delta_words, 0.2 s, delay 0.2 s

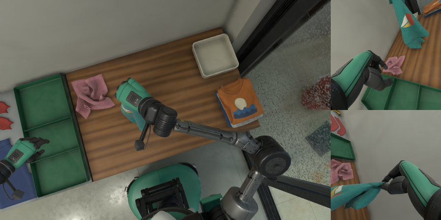R -123 723 184, -14 88 45, -84 -34 41, 0, tips 16 39 126, 17 52 126, 6 45 63, -10 43 56, -22 42 51. L -476 894 2, 15 96 22, -51 26 -82, 16, tips 15 -25 124, 15 -69 125, 6 -43 75, -9 -40 66, -21 -39 59. Base. Camera 1164, 0 99 17, 100 0 0

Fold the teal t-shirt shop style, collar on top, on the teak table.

R right 52 down 42 away 23 tipnear 4 ccw 2 tipright 2t501524490i504477490m500500500r500500500l501499500 L right 0 open 1t500500500i500500500m500500500r500500500l500500499 B500500500
